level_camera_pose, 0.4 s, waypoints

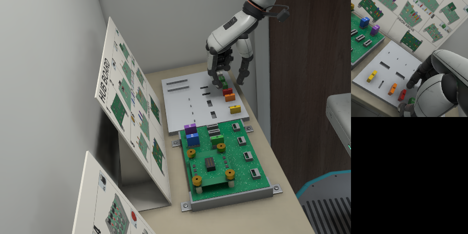R 72 515 888, -3 100 -1, -99 -3 -10, 21, tips 21 37 176, 22 97 178, 9 61 105, -14 57 94, -31 55 84. Camera 561, -10 57 82, 99 17 0
R518629472497600499401497490021t500500500i500500500m500500500r500500500l500500500

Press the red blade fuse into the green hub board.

R516634472497600499400497491021r500500499
